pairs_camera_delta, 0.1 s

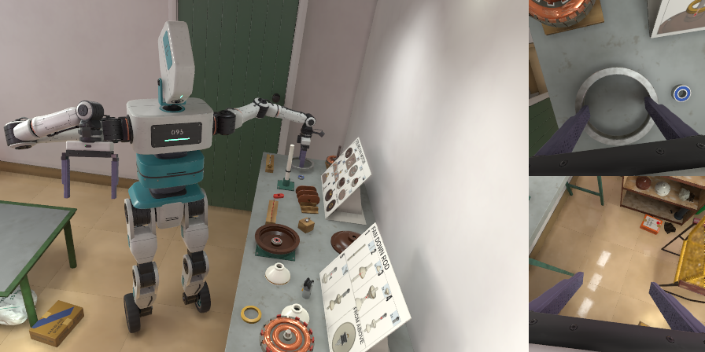R -544 58 1226, -4 100 9, -99 -2 -14, 128. L 211 -79 2247, -12 87 48, -8 48 -88, 106. Base. Camera 1024, 11 -87 -48

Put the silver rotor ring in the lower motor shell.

R: position x=-1 y=+1 z=+0 rotation rx=+0.0 ry=+0.0 rz=-0.1 | L: position x=+5 y=-34 z=-24 rotation rx=+0.2 ry=+0.7 rz=-0.1 grip=+22 | base forward=+0 left=+0 turn_left=+0.0
